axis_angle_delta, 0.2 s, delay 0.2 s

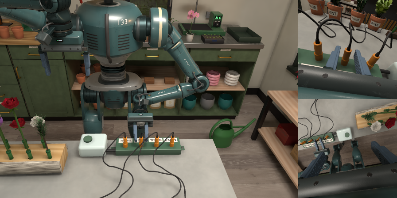R 405 -100 1229, 0 0 -100, 0 -100 0, 110. L 363 137 895, 97 1 -23, 1 -100 1, 34. Base. Camera 1048 101 1562, -82 7 -56, 6 100 4

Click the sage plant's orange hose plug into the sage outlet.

right position: 0.0 0.0 -0.1
left position: -1.6 0.0 3.1; rotation: -0.06 1.00 0.00 0.5; gripper: 6.0
base: 0.0 0.0 0.0
